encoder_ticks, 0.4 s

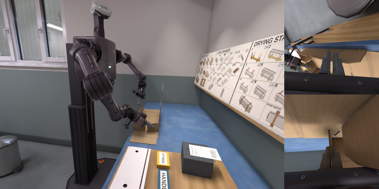R joints 55 43 -127 110 49 -45 62, 438 -80 46, 79 29 -54, -33 94 1, 2. L joints 47 93 -90 118 -36 24 84, 280 259 89, 0 -68 -73, 44 66 -61, 5. Torso joints 777. Base. Camera 497 -876 437, -16 96 -22, 98 17 3
2672,2536,601,3295,2607,1540,2749,2,2581,3108,1027,3389,1638,2323,2998,5,777,0,0,2048

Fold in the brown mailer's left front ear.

2669,2530,595,3283,2609,1550,2745,0,2553,3017,1007,3223,1658,2403,3237,0,777,0,0,2048
